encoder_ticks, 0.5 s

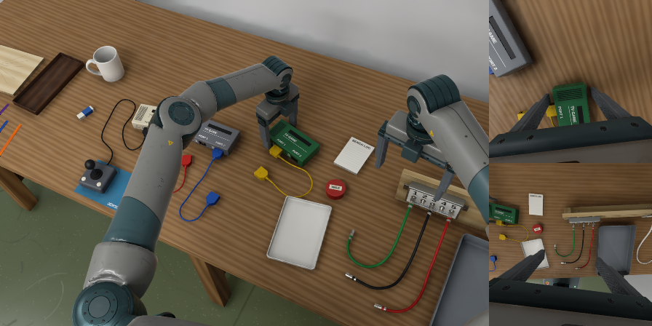R joints 106 12 -91 71 -76 97 -120, 678 -22 1106, 0 0 -100, 0 -100 0, 128. L joints 92 31 -121 47 113 -69 95, 775 409 826, 0 0 -100, 99 -10 0, 104. Torso joints 685. Camera 68 -187 2090, 37 41 -84, 62 -78 -10
3253,2184,1017,2861,1181,3156,687,128,3093,2405,669,2583,3329,1258,3132,104,685

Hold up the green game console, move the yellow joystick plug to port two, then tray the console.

3253,2184,1017,2861,1181,3156,687,128,3080,2403,673,2576,3326,1266,3129,104,685
